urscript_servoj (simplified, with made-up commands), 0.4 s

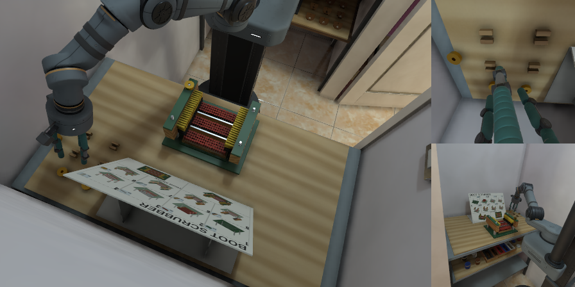R joints -10 38 58 57 -13 52 97, 740 -248 78, 31 -16 -94, -61 72 -33, 58. Torso joints 758. Base. Camera 887 208 838, -40 -11 -91, -37 93 5
servoj([-0.1707, 0.6555, 1.0071, 0.9909, -0.2324, 0.9147, 1.6866])
rq_move(139)
set_torso([0.758])
set_base([0.000, 0.000, 0.0000])

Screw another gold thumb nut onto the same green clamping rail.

servoj([0.0578, 0.3886, 1.2121, 0.6759, -0.2601, 0.9524, 1.5292])
